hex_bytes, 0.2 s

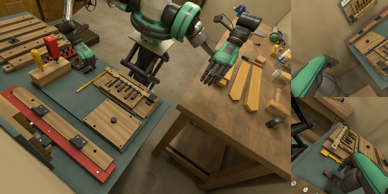R -201 646 718, 5 100 6, 84 -1 -55, 12, tips 15 28 125, 15 65 125, 7 44 74, -10 40 66, -21 39 60. L 352 374 479, 0 100 0, 56 0 83, 96, tips 15 12 123, 21 -106 124, 4 -106 125, -13 -107 122, -28 -104 102. Base. Camera 1515, 16 77 62, 98 -21 0

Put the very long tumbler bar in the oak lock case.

7FD8098817FF7F7822DFA800800800800800800800800800800800800800800800800800800800800800000800800800800800800800800800800800800800800800800800800
